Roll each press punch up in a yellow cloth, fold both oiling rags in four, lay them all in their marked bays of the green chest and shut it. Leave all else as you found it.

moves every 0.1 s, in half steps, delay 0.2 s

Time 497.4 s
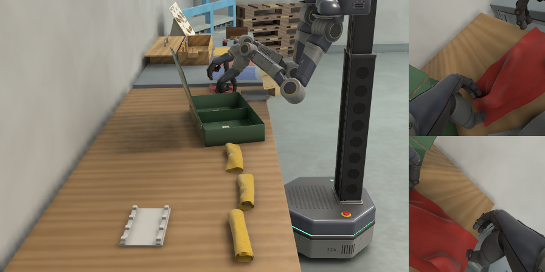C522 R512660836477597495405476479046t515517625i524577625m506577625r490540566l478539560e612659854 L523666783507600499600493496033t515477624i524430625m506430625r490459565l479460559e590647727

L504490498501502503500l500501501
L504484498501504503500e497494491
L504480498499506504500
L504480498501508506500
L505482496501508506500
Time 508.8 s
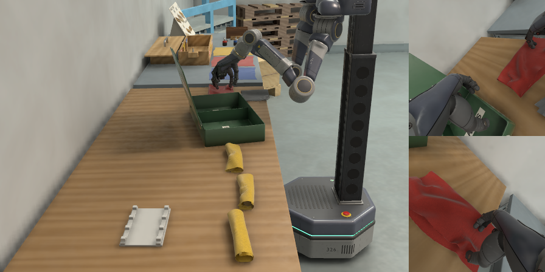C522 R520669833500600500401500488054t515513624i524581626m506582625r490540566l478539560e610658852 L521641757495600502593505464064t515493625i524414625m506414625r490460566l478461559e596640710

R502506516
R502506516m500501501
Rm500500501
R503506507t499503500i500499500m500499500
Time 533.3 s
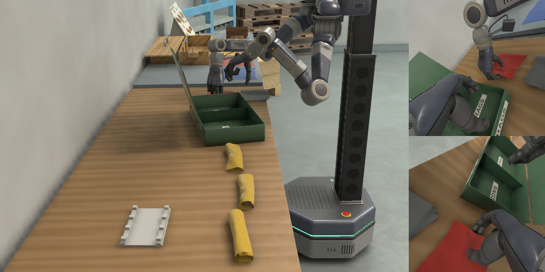C522 R513666779497596529495529405041t515519624i523574625m506575625r490540566l479539560e572624835 L533637741493600505585509448064t515493625i524414625m506414625r490460566l478461559e609642705

R506500499522500503500
R506498502522502503500
R506498509518502502500
R506498513514500504500
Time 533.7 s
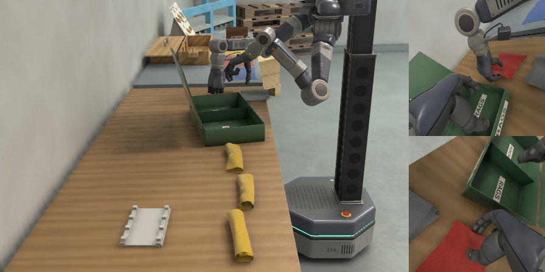C522 R513666779496589545493545411041t515519624i523574625m506575625r490540566l479539560e572618829 L533637741493600505585509448064t515493625i524414625m506414625r490460566l478461559e609642705

R504498515511500502500
R504498512509502501500
R502496511508502503500
R503498509506500502500
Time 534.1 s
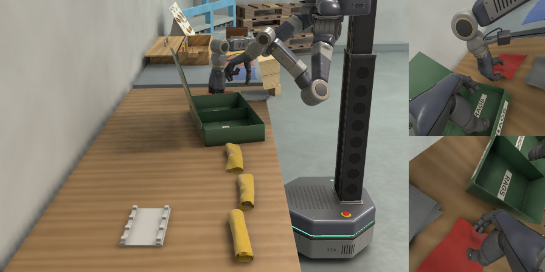C522 R513666782495585553492553415041t515519624i523574625m506575625r490540566l479539560e572617828 L533636741493600505585509448064t515493625i524414625m506414625r490460566l478461559e609642705

R504498508504500501500
hold
R502498504502500501500
hold
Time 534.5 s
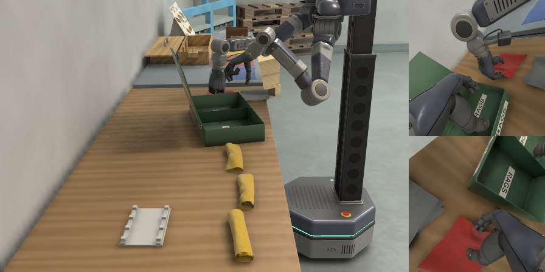C522 R514666783494583556491555417041t515519624i523574625m506575625r490540566l479539560e572617828 L533636741493600505585509448064t515493625i524414625m506414625r490460566l478461559e609642705

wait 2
R503500499t500506500i500496500m500495500
R502502497
R501504496t500505500i500496500m500495500
R501502496t500504500i500496500m500495500
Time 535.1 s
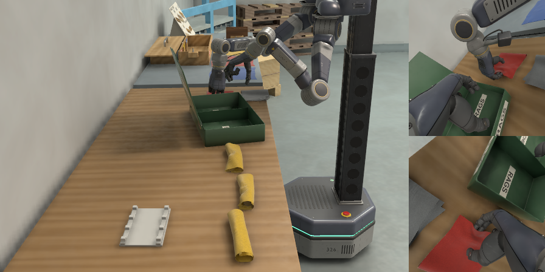C522 R513666783494582557491556418036t515522624i523572625m506572625r490540566l479539560e572617827 L533636741493600505585509448064t515493625i524414625m506414625r490460566l478461559e609642705

R502502497t500504500i500496500m500495500
R502502497t499504500i500496500m500495500
Rt499504500i500496500m500495500
R502498501t500504500i500496500m500495500
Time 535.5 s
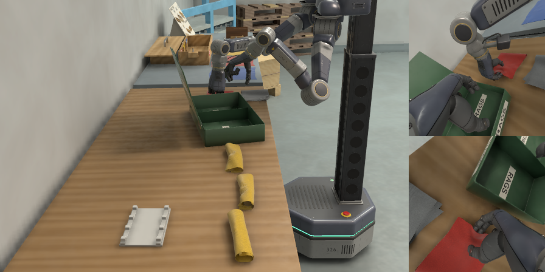C522 R513667782494582557491556418025t516527624i523567625m506566625r490540566l479539560e572616826 L533637741493600505585509448064t515493625i524414625m506414625r490460566l478461559e609642705

Rt500504500i500496500m500495500
Rt500505500i500496500m500495500
Rt500505500i500496500m500495500
Rt500505500i500495500m500495500
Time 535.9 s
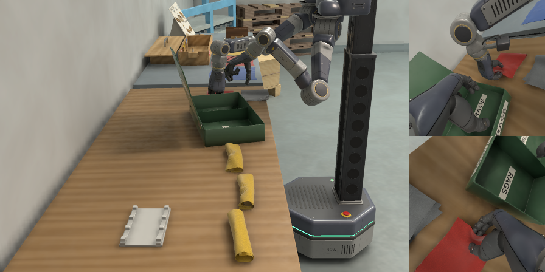C522 R513667781494582557491556418014t515532624i523562625m506559625r490540566l479539560e572615826 L533636741493600505585509448064t515493625i524414625m506414625r490460566l478461559e609642705

Rt500505500i500495500m500495500
Rt500505500i500495500m500495500
Rt500505500i500495500m500494500
Rt500505500i500495500m500494500
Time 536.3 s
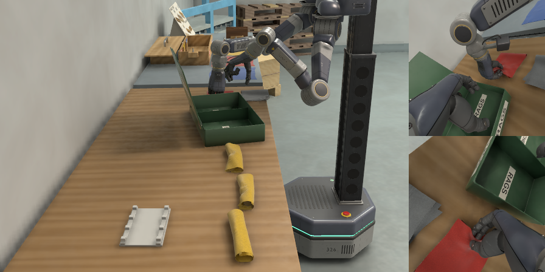C522 R513667781494582557491556418002t515538625i523556625m506553626r490540566l479539560e572615826 L533636741493600505585509448064t515493625i524414625m506414625r490460566l478461559e609642705

Rt500507500i500495500
Rt500508499i500494499
R502496504t500508497i499496499m499494497
R502494504497500501500t501523492i497488496m498488493r500500498l500500498
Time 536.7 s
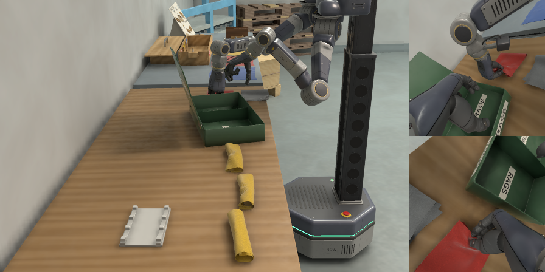C522 R513667781494582557491556418000t515539626i524552626m507551628r490540566l479539560e572615826 L533636741493600505585509448064t515493625i524414625m506414625r490460566l478461559e609642705

R501490506496500499500t503536484i495483493m498482489r500500497
R502484508496500499500t505540480i494482491m499481487r500500497l501500497
R501478510494500498500m500481488r500500497
R501478513492498497500t505537481i496482491r500500497l501501497
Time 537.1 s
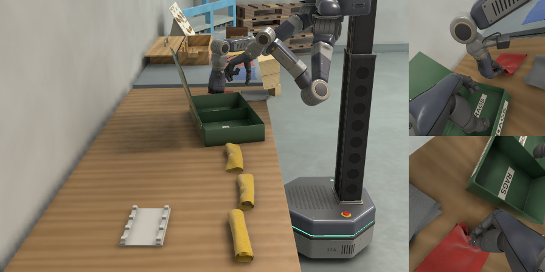C522 R513666782494583555491554417000t514543625i522550626m504550627r490540564l479539558e571616827 L533636741493600505585509448064t515493625i524414625m506414625r490460566l478461559e609642705

R502476516489498498500r500500497
R502474518489500498500i494483492r500500497l500500498
R503476521489500498500r500500497l500500498
R503478521489500495500l500500498
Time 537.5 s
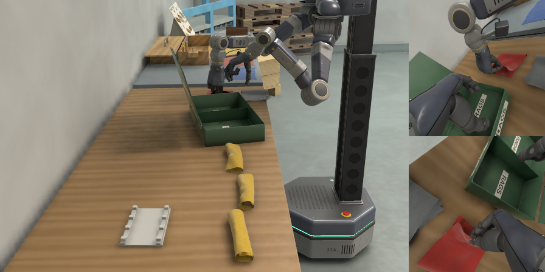C522 R513661784495587549493549413000t516543625i524549625m507550627r490540560l479540555e571618832 L533637741493600505585509448064t515493625i524414625m506414625r490460566l478461559e609642705

R504480522489500495500r500501498l500501498
R503480521491500496500e493502524
R502482518492500497500l500501499
R502484516494500498500r499501499l500501499
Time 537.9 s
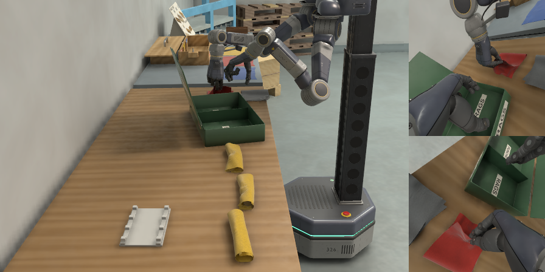C522 R513657788497591542494542409000t516543625i525548625m507549627r491541557l479540552e570620837 L533637741493600505585509448064t515493625i524414625m506414625r490460566l478461559e609642704

R502490511494500498500
R503494507r499501499
Rr500502499
hold
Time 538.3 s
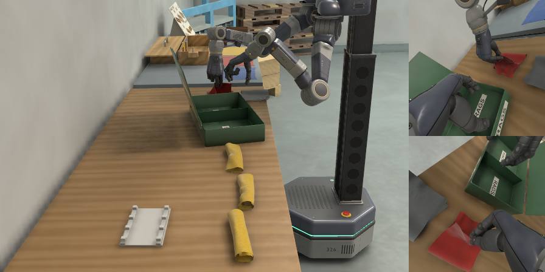C522 R513654791498593538495537407000t516543625i525548625m507549627r490542556l478541551e569621839 L533636741493600505585509448064t515493625i524414625m506414625r490460566l478461559e609642704

hold
hold
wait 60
R503502499
R502504497502500501500
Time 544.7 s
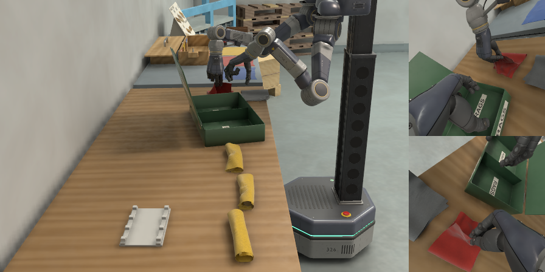C522 R513654791498593538495538407000t516543625i525548625m507549627r490543556l478541551e569621839 L533636741493600505585509448064t515493625i524414625m506414625r490460566l478461559e609642704

R502508494504500501500
R501510491506500502500
R503512488508500503500
R503514485508500503500
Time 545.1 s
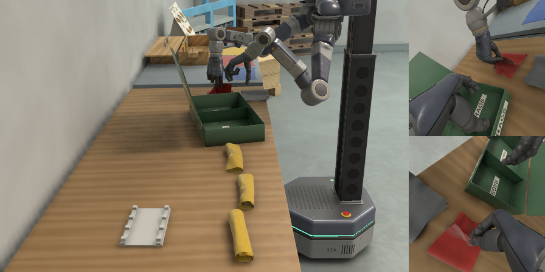C522 R513656789498591540494540409000t516543625i525548625m507549627r490543556l478541551e569620838 L533636741493600505585509448064t515493625i524414625m506414625r490460566l478461559e609642704

R501516484509500504500
R504518483509500504500
R504518483509500504500
R503518485509500504500
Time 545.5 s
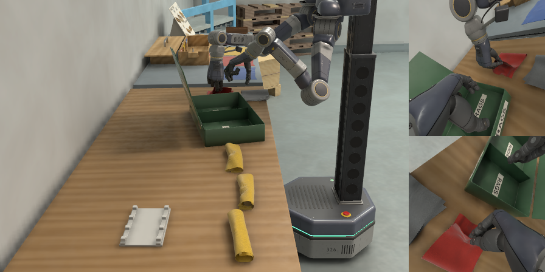C522 R513660785496588547493547412000t516543625i525548625m507549627r490543556l478541551e570618833 L533637741493600505585509448064t515493625i524414625m506414625r490460566l478461559e609642704

R502514489509502504500
R503512492508502503500
R504510493506500502500
R504508493506500502500
